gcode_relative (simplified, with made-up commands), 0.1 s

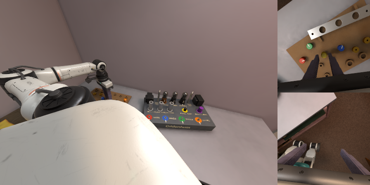R 330 -260 1093, 0 0 -100, 0 -100 0, 128. L 148 626 855, 0 0 -100, -32 95 0, 35. Base. Head 62 40. Camera 110 75 1337, 36 68 -64, 88 -47 0

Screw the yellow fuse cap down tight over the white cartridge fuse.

T2 G91 G1 X-0.2 Y0.3 Z-0.1
